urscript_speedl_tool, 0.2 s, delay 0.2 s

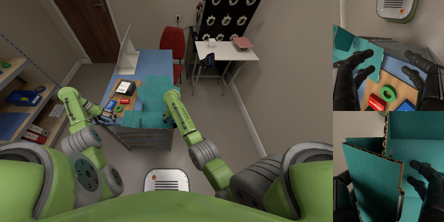R 45 707 379, 6 100 1, -100 6 -2, 78, tips 18 -46 147, 18 48 146, -18 47 146, -18 -45 147. L -367 652 339, 47 87 -11, -88 45 -17, 58, tips 18 38 147, 18 -36 147, -18 -36 146, -18 36 147. Base. Head 0 57. Camera 1567, 0 84 54, 100 0 0

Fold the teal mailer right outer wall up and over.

speedl(in_tool([0.001, -0.002, -0.001, 0.00, 0.00, 0.00]), a=5) # right
rq_move(127) # right
set_thumb([0.000, 0.000, 0.000]) # right
set_index([0.000, -0.006, 0.001]) # right
set_middle([0.000, 0.000, 0.000]) # right
set_ring([0.000, 0.000, 0.000]) # right
speedl(in_tool([-0.050, -0.234, 0.009, -0.60, -0.32, 0.20]), a=5) # left
rq_move(198) # left
set_thumb([0.000, -0.030, -0.015]) # left
set_index([0.000, 0.053, -0.020]) # left
set_middle([0.000, 0.047, -0.020]) # left
set_ring([0.000, -0.051, -0.020]) # left
set_base([0.000, 0.000, 0.00])
set_head([0.00, 0.00])
